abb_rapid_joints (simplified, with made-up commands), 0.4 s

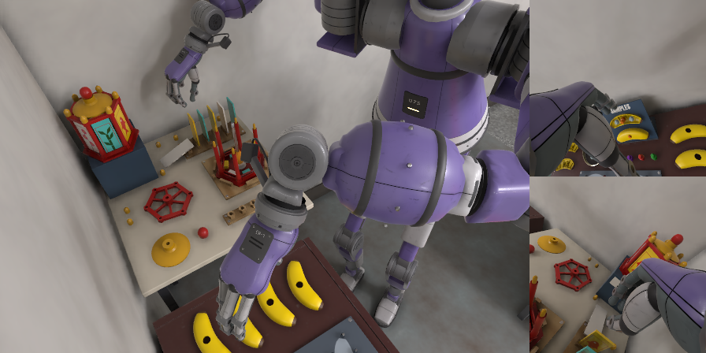R joints 103 131 -102 118 83 -32 3, 245 -551 1001, 8 -2 -100, 96 -25 9, 15, tips 15 31 125, 24 62 126, 6 62 125, -10 41 66. L joints 111 16 -84 81 -122 81 -115, 605 -7 1113, 0 0 -100, -100 0 0, 96, tips 15 12 123, 21 -106 124, 4 -106 125, -13 -107 122. Torso joints 487. Base. Camera 759 192 1632, -48 -46 -75, -61 79 -8
T_ROB_R: MoveAbsJ [102.6,130.8,-102.1,118.0,83.3,-31.6,3.4], v10, fine, tool0;
T_ROB_R: g_MoveTo 15.4;
T_ROB_R: Set_thumb [15.1,31.3,124.7];
T_ROB_R: Set_index [24.1,61.5,125.8];
T_ROB_R: Set_middle [5.8,61.8,125.3];
T_ROB_R: Set_ring [-10.1,40.6,66.1];
T_ROB_L: MoveAbsJ [110.6,16.4,-83.6,80.5,-122.5,80.9,-115.0], v10, fine, tool0;
T_ROB_L: g_MoveTo 96.0;
T_ROB_L: Set_thumb [15.0,12.0,123.1];
T_ROB_L: Set_index [21.1,-105.7,124.2];
T_ROB_L: Set_middle [3.9,-106.2,125.3];
T_ROB_L: Set_ring [-12.6,-106.9,121.5];
Set_torso [487.0];
Set_base [0.0,0.0,0.0];

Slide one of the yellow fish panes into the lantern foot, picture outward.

T_ROB_R: MoveAbsJ [107.8,127.7,-115.8,111.9,66.5,-24.2,18.6], v200, fine, tool0;
T_ROB_R: g_MoveTo 15.5;
T_ROB_R: Set_thumb [15.2,31.3,124.8];
T_ROB_R: Set_index [24.0,62.0,125.8];
T_ROB_R: Set_middle [5.8,61.7,125.3];
T_ROB_R: Set_ring [-10.0,40.6,65.6];
T_ROB_L: MoveAbsJ [110.8,16.4,-83.5,80.7,-122.4,81.1,-115.0], v10, fine, tool0;
Set_torso [486.1];
